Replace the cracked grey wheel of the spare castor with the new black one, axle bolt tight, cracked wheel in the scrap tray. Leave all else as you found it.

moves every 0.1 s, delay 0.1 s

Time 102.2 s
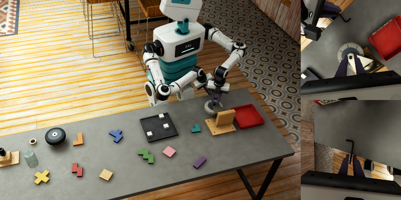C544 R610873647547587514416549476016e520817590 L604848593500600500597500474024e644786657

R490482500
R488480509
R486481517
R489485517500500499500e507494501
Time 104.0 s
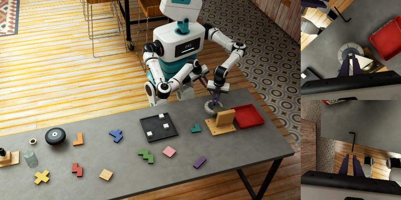C544 R602861654548587514417550476016e521813589 L604847593500600500597500476011e644786657

L501500500500443500500
L501500500500441500500
L501500500500441500500
L501500500500441500500
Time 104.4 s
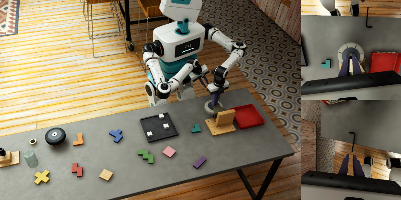C544 R602861654548587514417550476016e521813589 L604847593500600500585500553010e644786657

L501500500500441500500
L502500500500441500500
L502500500500441500500
L502500501500441500500
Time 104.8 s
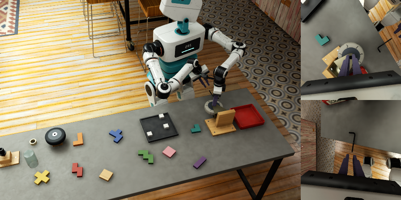C544 R602861654548587514417550476016e521813589 L604847593500600500500500600010e644785657

L502500501500441500500
L502500501500441500500
R500500500 L502500501500441500500
L501500501500442500500
